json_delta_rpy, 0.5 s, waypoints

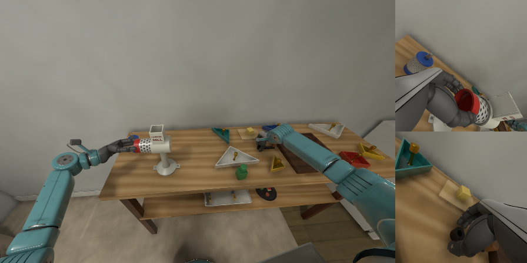R 543 -493 19, 0 0 -100, 91 -42 0, 41, tips 15 20 124, 21 75 125, 4 77 125. L 562 138 172, -18 -98 1, -91 17 38, 51, tips 16 -14 125, 21 -79 125, 4 -80 125. Base. Head -14 41. Camera 127 -20 583, 73 -18 -66, -24 -97 0

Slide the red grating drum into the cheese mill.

{"right": {"position": {"x": 0.0, "y": 0.0, "z": -4.0}, "grip": 0.48, "thumb": {"thumb_x": -0.1, "thumb_y": -2.9, "thumb_z": 0.0}, "index": {"index_x": 0.0, "index_y": 2.7, "index_z": 0.1}, "middle": {"middle_x": 0.0, "middle_y": 0.2, "middle_z": 0.3}}, "left": {"position": {"x": -6.8, "y": -41.9, "z": -0.1}, "rotation": {"roll": -0.1, "pitch": 0.0, "yaw": 0.0}, "grip": 0.38, "thumb": {"thumb_x": 2.5, "thumb_y": -37.0, "thumb_z": -10.0}, "index": {"index_x": -1.0, "index_y": 24.4, "index_z": -5.1}, "middle": {"middle_x": 1.0, "middle_y": 13.8, "middle_z": -3.0}}, "base": {"forward": 0.0, "left": -0.2, "turn_left": 0.0}}
